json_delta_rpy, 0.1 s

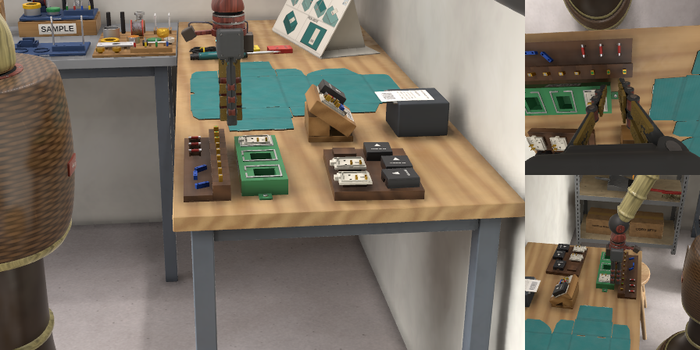R 503 141 78, 1 -1 -100, -8 100 -1, 23. Base. Camera 569 -1565 603, 0 93 -36, 100 0 -1

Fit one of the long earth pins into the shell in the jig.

{"arm": {"position": {"x": -7.5, "y": 6.5, "z": -0.5}, "grip": 0.13}}
